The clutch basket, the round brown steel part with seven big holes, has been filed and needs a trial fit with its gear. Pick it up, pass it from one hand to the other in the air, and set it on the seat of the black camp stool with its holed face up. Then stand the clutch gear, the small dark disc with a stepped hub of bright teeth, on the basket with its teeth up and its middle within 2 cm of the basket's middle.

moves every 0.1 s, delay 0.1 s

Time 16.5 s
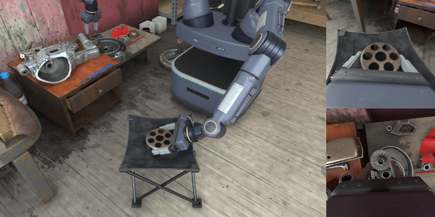C542 R395659592478596517560500580055e460547568 L497679399415549518521500598107e587595426

R500506499
R500501500
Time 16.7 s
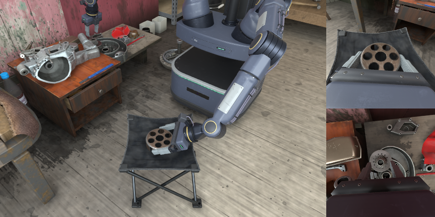C542 R394661592478596517560500580055e460548568 L497679399415549518521500598107e587595426

hold
R501499500
hold
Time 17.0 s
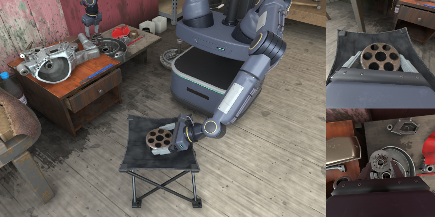C542 R395661592478596517560500580055e460548568 L497679399415549518521500598107e587595426

hold
R500503500 L501505501500500499510
R500508500
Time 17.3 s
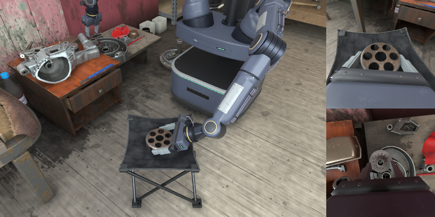C542 R394662592478596517560500580055e460549568 L497679399415549518521501598107e587595426

R500515500
R500519500
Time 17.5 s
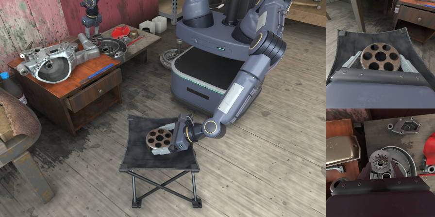C542 R394665592478596517560500580055e459551568 L497679399415549518521500598107e587595426

R500519500
R500515500
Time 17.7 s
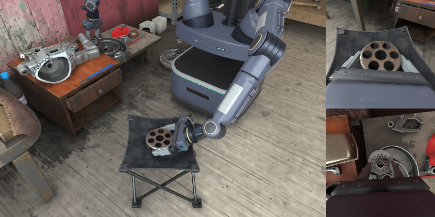C542 R394670592478596517560500580055e457554568 L497681399415550518521500598110e587596426

R501509500
R501506500500500500460 L501498500
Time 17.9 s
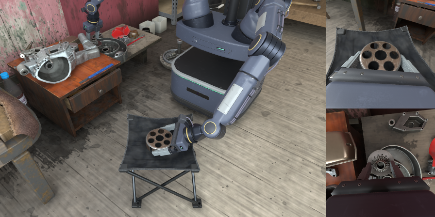C542 R394672592478596517560500580055e456556568 L497681399415550518521500598110e587595426

R501502500500501500460 L504496500
R501501500500501500460 L509494499
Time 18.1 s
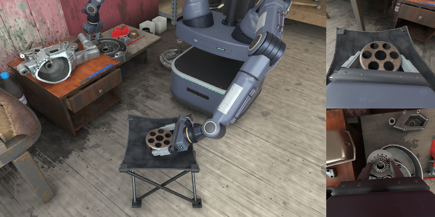C542 R394673592478596517561500580048e456557568 L497680399415550518521500598110e588595426

R500499500500500500460 L515490497
R500499500500500500490 L522486495
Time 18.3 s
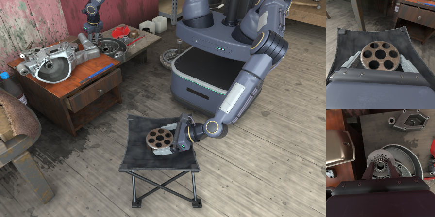C542 R394673592478596517561500579038e456557568 L500678399415550518521500598110e590592425

R500499500500500500490 L530481493
R501499500500500500490 L536476492
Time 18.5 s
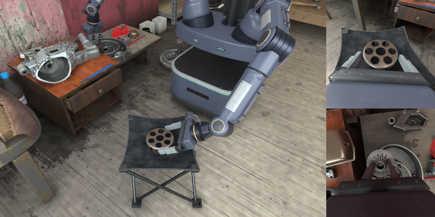C542 R394673592478596517561500579038e456557568 L506675397415550518521500598110e595587423

L539473491
L541472491
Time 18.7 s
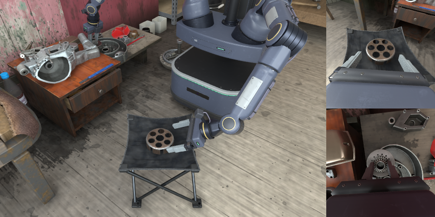C542 R394673592478596517561500579038e456557568 L514669395415550518521500598110e601581421

L541472491
L539474492
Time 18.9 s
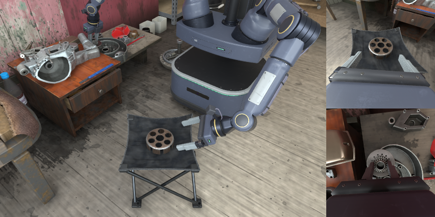C542 R394673592478596517561500579038e456557568 L523663393415550518521500598110e607575421

L533478493
L522485496
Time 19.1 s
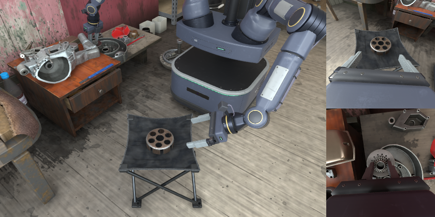C542 R394673592478596517561500579038e456557568 L530659392415550518521501598110e612570421

L511492498
hold
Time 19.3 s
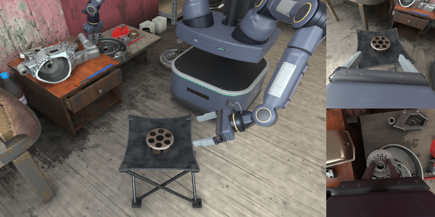C542 R394673592478596517561500579038e456557568 L533657391415550518521500598110e614568422

hold
hold
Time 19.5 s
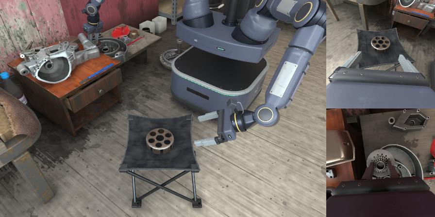C542 R394673592478596517561500579038e456557568 L533657391415550518521500598110e614568422

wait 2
R500495500
R500488500500499500500
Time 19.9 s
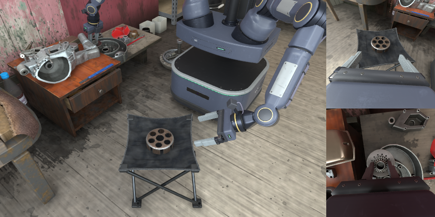C542 R395673592479596517561500579038e456557568 L533657391415550518521500598110e614568422

R500475499500497501500
R501463498500494501500
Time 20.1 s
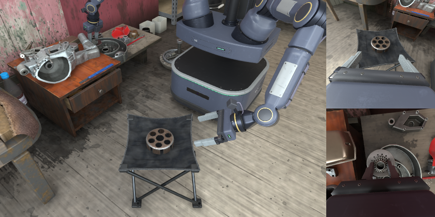C542 R394669591478596516559500581038e458553568 L533657391415550518521500598110e614568422

R502452495500491500500
R504447492500488500500
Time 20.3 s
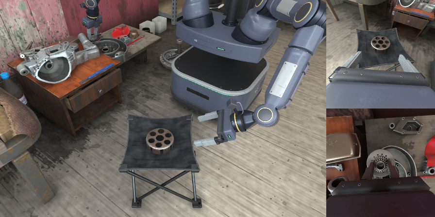C542 R395659591477596515554500584038e461546569 L533657391415550518521500598110e614568422

R507449485500487500500
R512457477500487500500
